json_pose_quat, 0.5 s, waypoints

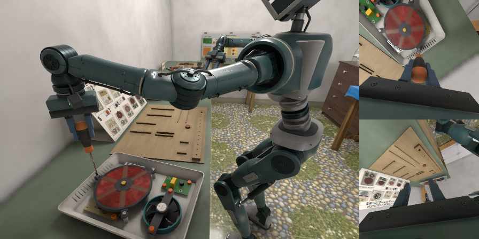R 444 -56 1022, -11 71 -70, -99 -15 -1, 46. L 331 727 994, 0 0 -100, 43 90 0, 29. Base. Camera -173 859 1275, 61 -64 -47, -73 -68 -1
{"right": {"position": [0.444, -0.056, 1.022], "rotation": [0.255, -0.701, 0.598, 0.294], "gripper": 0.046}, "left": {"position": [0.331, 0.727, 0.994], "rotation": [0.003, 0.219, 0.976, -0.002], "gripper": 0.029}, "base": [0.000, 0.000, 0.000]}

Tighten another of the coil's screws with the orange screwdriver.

{"left": {"position": [0.334, 0.727, 0.992], "rotation": [0.001, 0.721, 0.693, -0.002], "gripper": 0.016}}
